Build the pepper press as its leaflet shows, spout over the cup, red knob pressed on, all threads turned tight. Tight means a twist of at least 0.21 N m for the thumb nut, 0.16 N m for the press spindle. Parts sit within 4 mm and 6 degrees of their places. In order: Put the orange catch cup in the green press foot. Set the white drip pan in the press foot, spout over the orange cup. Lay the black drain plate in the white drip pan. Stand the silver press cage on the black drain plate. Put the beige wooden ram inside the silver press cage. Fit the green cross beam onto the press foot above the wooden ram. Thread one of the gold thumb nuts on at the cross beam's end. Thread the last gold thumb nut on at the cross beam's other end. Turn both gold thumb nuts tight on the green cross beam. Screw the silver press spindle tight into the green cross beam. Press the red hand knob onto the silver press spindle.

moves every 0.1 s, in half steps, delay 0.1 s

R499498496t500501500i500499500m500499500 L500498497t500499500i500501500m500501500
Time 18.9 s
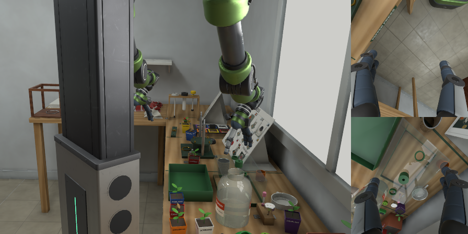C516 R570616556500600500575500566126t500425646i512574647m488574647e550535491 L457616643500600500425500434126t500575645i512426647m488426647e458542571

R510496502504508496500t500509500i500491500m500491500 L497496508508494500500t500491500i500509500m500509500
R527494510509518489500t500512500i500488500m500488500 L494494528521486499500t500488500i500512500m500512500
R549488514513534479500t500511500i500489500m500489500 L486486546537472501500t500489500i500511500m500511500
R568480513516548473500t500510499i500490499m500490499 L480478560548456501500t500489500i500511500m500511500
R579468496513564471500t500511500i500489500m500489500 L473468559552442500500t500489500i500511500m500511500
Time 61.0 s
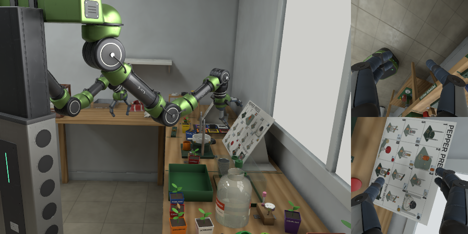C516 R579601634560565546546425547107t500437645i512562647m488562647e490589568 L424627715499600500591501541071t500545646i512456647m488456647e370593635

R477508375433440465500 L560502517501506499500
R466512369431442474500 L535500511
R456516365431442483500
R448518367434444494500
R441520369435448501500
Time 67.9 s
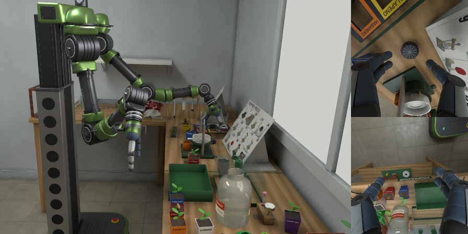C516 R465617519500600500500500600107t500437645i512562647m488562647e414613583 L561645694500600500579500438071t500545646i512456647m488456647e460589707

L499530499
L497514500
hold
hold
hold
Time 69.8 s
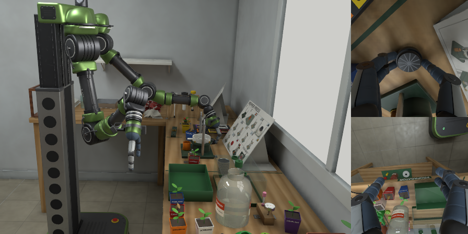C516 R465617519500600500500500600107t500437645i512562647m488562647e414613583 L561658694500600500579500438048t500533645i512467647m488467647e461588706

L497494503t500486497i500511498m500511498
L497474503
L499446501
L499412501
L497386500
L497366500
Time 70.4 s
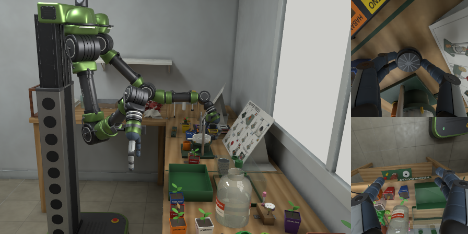C516 R465617519500600500500500600107t500437645i512562647m488562647e414613583 L561647694500600500579500438048t500532645i512467647m488467647e460589707

L497356500
L499352501
L497350500
L494352494500502500500
L486356480499504501500
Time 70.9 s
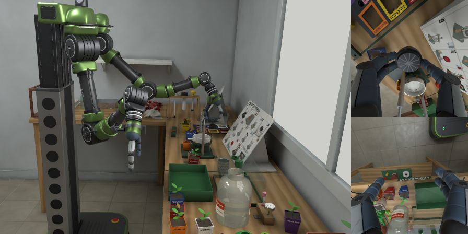C516 R465617519500600500500500600107t500437645i512562647m488562647e414613583 L561618693500600500579500438048t500532645i512467647m488467647e463586706

L473374454499506501500
L459396426501510501500
L446430400501514501500
L437460380501516501500
L433488373499518501500
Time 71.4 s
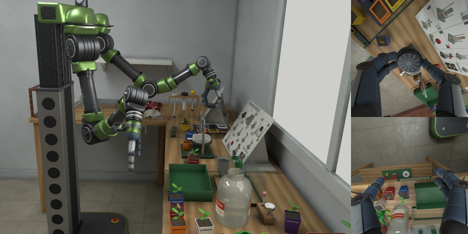C516 R465617519500600500500500600107t500437645i512562647m488562647e414613583 L553598678500600500574500433048t500532645i512467647m488467647e464584699

L433508373499518501500
L439540387499518501500
L448574406500514500500
L465606437500510500500
L477626464
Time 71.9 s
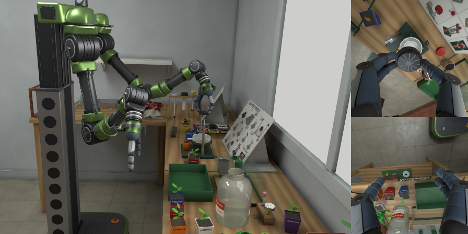C516 R465617519500600500500500600107t500437645i512562647m488562647e414613583 L542607656500600500566500425048t500532645i512467647m488467647e456590690

L489628486
L494618497
L497596500
L496574501
L496544501
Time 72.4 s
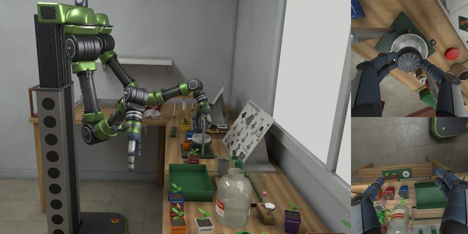C516 R465617519500600500500500600107t500437645i512562647m488562647e414613583 L541630654499600500565501424048t500532645i512467647m488467647e450596691

hold
hold
hold
hold
L503512503
L504524504499500501500
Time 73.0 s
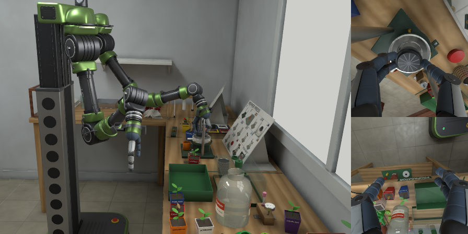C516 R465617519500600500500500600107t500437645i512562647m488562647e414613583 L541633654500600500565500424048t500532645i512467647m488467647e449596692

L504530504
L503526503
L499516501
hold
hold
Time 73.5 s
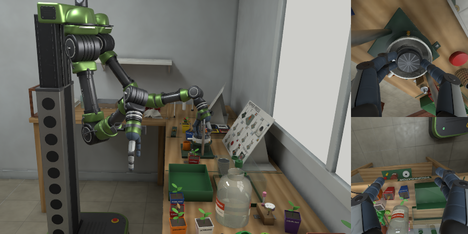C516 R465617519500600500500500600107t500437645i512562647m488562647e414613583 L542638654499600500565501424048t500532645i512467647m488467647e449596692

L499498501
hold
hold
R517498517500492500500t500509500i500492500m500491500 L499500501t500493499i500506499m500506499
R539500532500484500500t500513500i500488500m500488500 Lt500499500i500501500m500501500
R567500552500472500500t500513500i500488500m500488500 Lt500502500i500498500m500498500
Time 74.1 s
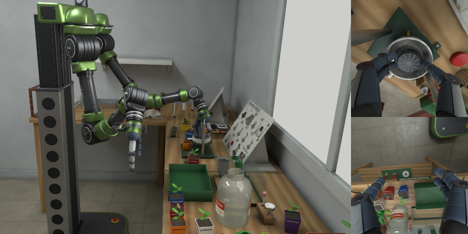C516 R467617520500600500496500600094t500444645i512555647m488555647e414613583 L542638654499600500565500424049t500533646i512466647m488467647e449596692

R586502567500464500500t500511500i500489500m500489500 Lt500503500i500497500m500497500
R602502580500458500500t500505500i500496500m500496500 Lt500503500i500497500m500497500
R610504586501456499500t500503500i500498500m500497500 L499494501i500497500
R613502589500456497500t500504500i500497500m500497500 L497488503t500503500m500498500
R614502590500458497500t500511500i500492500m500492500 L497480503i500496500m500498500
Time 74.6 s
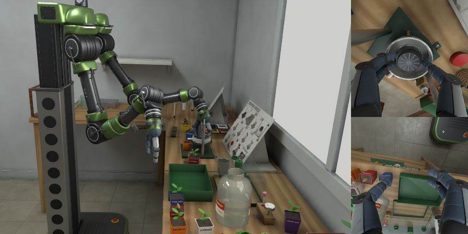C516 R487618535499600500469500595074t500454645i512546647m488546647e420612586 L542638654499600500565500424054t500536645i512464647m488464647e449596692

R614502590501458499500t500504500i500497500m500497500 L497460503t500502500
R614502590501460499500t500498500i500501500m500501500 L497438503i500501500
R613504589501460499500i500502500 L499410501i500501500
R614504590500462497500t500496500m500502500 L499386501m500501500
R614502590500464497500 L496368504500502500500i500501500
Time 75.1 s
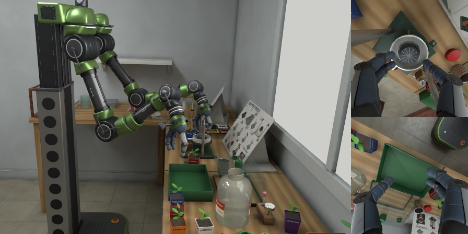C516 R510619553499600500444500583071t500456645i512544647m488544647e431609588 L542625654499600499565500424057t500537645i512463647m488463647e451594691

R614502590501466499500 L493360510500508500500
R613502589501466499500 L484364529499526499500
R616502589501468499500 L478378549500546494500
R614502590499470499500 L489408566500564480500
R614502590499470499500 L507438577501576466500
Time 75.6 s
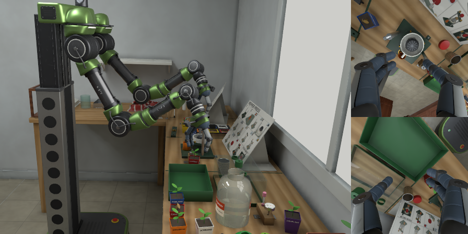C516 R534620571499600500426499568071t500455645i512544647m488544647e445603592 L540600660503600499549498413057t500537645i512463647m488464647e458589693

R614504590500472497500 L524466583504580455500
R613508589500472497500 L534484584511580448500
R609524584501476499500 L538492589518578444500
R599544577501478499500 L538496591525576443500
R575566558501484499500 L538498597535574444500
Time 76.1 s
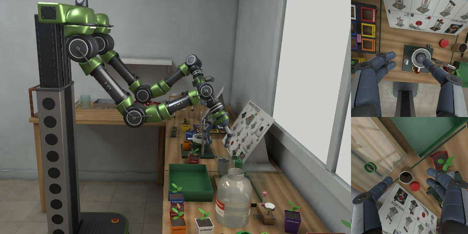C516 R557624588499600500415499553071t500455645i512544647m488544647e459593598 L547595677536593497495499400057t500537645i512463647m488464647e456592703

R549580539500490497500 L539500601542570446500
R524578519 L537498605549566444500
R508566506500498497500 L536496610556562446500
R501542501 L533494612563558448500
R497522500 L530490618570554452500
